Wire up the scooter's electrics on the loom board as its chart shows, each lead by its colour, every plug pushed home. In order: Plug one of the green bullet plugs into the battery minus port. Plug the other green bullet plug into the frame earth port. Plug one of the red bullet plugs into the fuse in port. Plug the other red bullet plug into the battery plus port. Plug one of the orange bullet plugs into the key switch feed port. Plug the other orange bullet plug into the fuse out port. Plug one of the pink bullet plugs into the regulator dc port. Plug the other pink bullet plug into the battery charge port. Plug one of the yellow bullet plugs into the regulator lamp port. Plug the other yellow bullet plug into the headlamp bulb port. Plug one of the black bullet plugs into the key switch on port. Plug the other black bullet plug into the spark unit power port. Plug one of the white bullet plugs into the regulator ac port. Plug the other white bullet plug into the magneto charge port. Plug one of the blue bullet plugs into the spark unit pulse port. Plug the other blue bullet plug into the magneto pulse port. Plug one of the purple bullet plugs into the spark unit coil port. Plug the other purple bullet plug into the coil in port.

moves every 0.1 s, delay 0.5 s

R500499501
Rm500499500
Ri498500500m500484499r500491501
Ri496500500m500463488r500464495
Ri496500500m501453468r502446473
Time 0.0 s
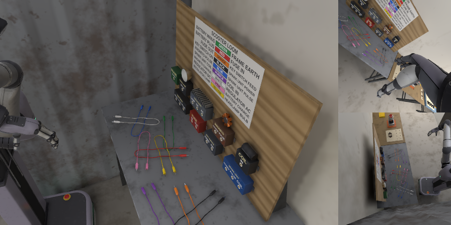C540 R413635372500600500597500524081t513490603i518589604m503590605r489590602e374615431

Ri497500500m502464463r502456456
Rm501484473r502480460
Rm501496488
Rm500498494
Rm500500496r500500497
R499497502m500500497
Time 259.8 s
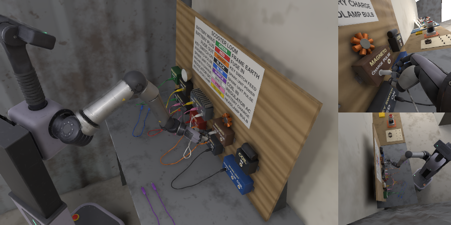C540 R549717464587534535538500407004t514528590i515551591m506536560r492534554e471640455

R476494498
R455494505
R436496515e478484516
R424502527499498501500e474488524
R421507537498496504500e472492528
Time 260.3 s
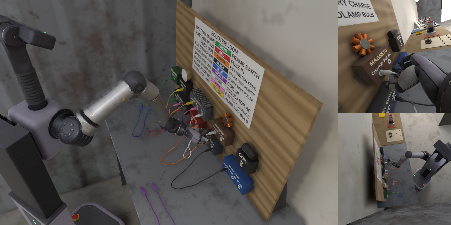C540 R548717464587534536538500407013t514521591i514557591m505536563r492534555e471639455

R423512544496492508500e473494526
R426515548493488513500
R429518551491485516500
R432519554489483518500
R434521556488481519500
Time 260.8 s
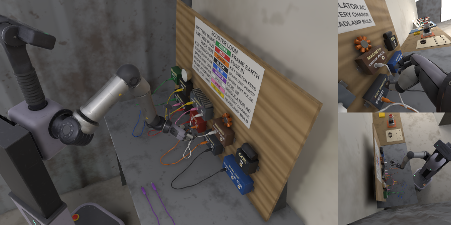C540 R524717472585536537540500408012t514522591i514557591m505536563r492534555e463634460

R436523557486480520500
R439524557485479519500
R441525557483479519500
R444526557482478519500
R446527556480478518500
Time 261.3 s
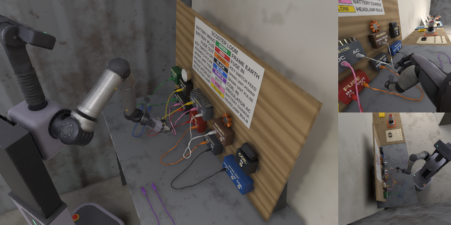C540 R497725492567558547558499418012t514522591i514557591m505536563r492534555e454632468

R449529555479478517500
R452530554478477516500
R456532551477477515500
R461534547477477514500
R469534538479480511500
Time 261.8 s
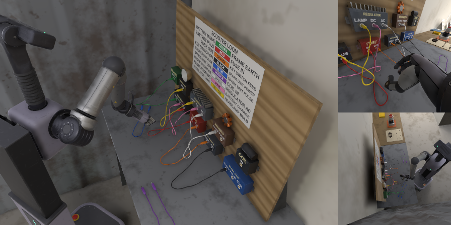C540 R476735512540580545576499435012t514522591i514557591m505536563r492534555e449636475

R477532529482483509500
R486523517488488505500
hold
hold
hold
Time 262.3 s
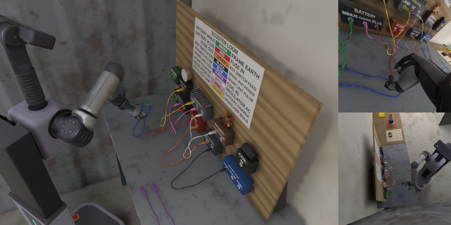C540 R458750532511597524592499462012t514522591i514557591m505536563r492534555e446649484

hold
hold
R500515502
R500529505500500501500
R500536506
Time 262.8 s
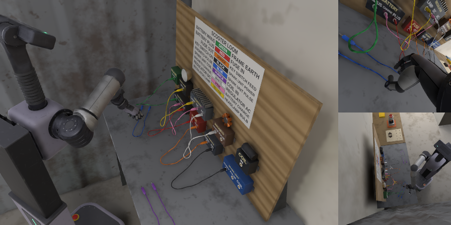C540 R456754535506598517595500470012t514522591i514557591m505536563r492534555e445656487

R501532505
R501524504
R500516502
R500510501
hold
hold
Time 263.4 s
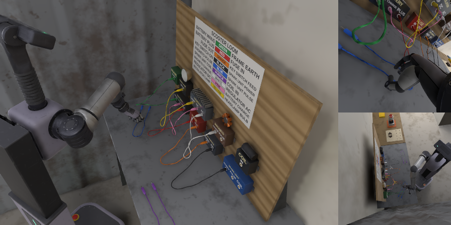C540 R456763536505599516595500470012t514522591i514557591m505536563r492534555e445664489

hold
hold
Rt500504500i500496500
hold
Ri500496500
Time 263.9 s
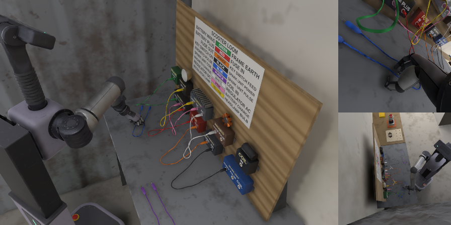C540 R456767537505598517595500470012t514522590i514557591m505536563r492534555e444668489

Ri500496501
Rt500502501i500496501
Rt500499501i501496501
Rt500497500i501495500
Ri501495500
Ri500495500
Ri500496501
R498500500i499500500
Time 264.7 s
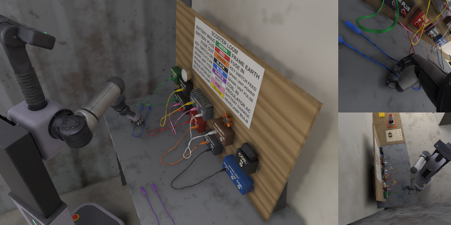C540 R456767537505598517595500470005t515526590i515550592m506536563r492534555e444668489

Rt500503500i500499499m500500499r500500499
Rt501506499i501496498m500500497r500500497
Rt500507498i501495497
Ri501495498m500500497
Rt500505499i500496499m500500497r500500498
Rt500504499r500500498
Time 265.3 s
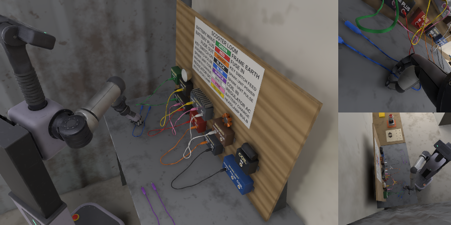C540 R457767537505598517595500470004t515524590i516545591m506536563r492534555e444668489

Rt500505499m500500497r500500498
Rt500506498i501495498r500500498
Rm500500497r500500498
Rt500507498i501494497r500500498
R500499500m500500498r500501498
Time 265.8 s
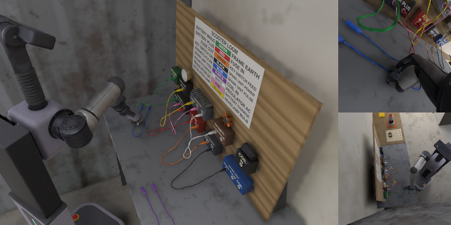C540 R456768537505599517595500470000t515529589i516541590m506536558r492534552e444668490

R500497500i501494496m500501498
R499496497t500508497
R496496491r500501499
R493497481t500506497i501494496
R490499471t500504498i500496497
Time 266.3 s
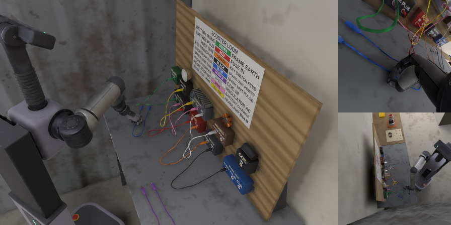C540 R456767537505599517595500470000t515530590i517540591m506536554r492534549e444668489

R488499464m500500502r500500501
R487499461
R487499459m500500503r500500502
R488499458e497484498
R489499458
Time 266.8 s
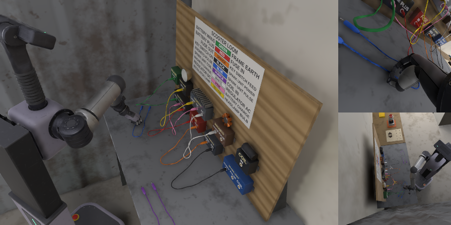C540 R455766534505599517595500470000t515530591i516541591m506537553r492536547e445665489

R490499458t500505498i501495497
R491500457t500506497m500500499r500500499
R491499457t500504498i501496497
R492500460r500499500
R494501466m500500501
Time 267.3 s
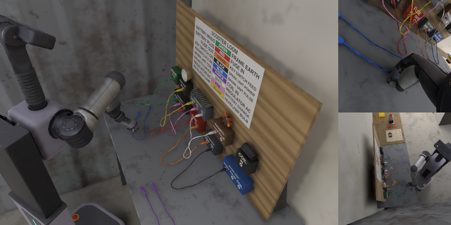C540 R451766519505598517595501470000t515530591i516541591m506537556r492536549e445658488

R496501476
R497501486
Rr500500501
hold
hold
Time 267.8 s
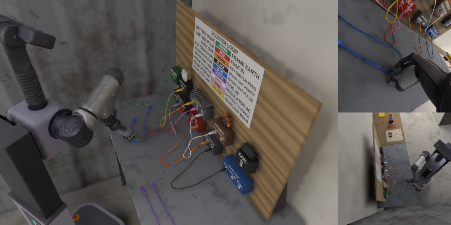C540 R448766503505598517595501470000t515530591i517541591m506537555r492535549e444655487

hold
hold
hold
Rt500503498i500498498m500500501
Rt500498499i499505500m500499503r500500503
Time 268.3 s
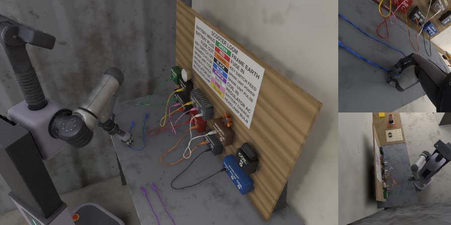C540 R447767499505598517595501470000t515530591i517541591m506537556r492535550e444655487

Rt499493500i498513501m499500505r500499505
Rt499492501i497515501m499500505
Rt499493500i498511500r500499503
Rt500497500
Rr500500501
